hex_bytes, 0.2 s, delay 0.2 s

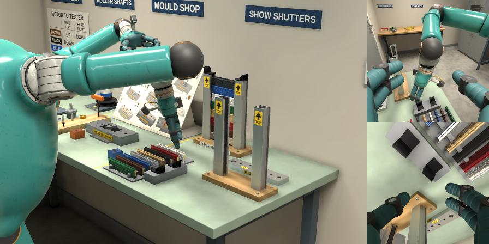R -21 536 1553, 23 97 2, -4 -2 100, 50, tips 0 -34 145, 12 33 147, -12 33 147. L -129 278 1698, 39 21 -90, -92 5 -39, 70, tips 0 44 146, 12 -43 147, -12 -43 147. Base. Camera 652, 0 29 96, 100 0 0

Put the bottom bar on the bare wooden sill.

9B4899850810898AE1998800800800800800800800800800800800800800800800712800800800800800800800800800800800800
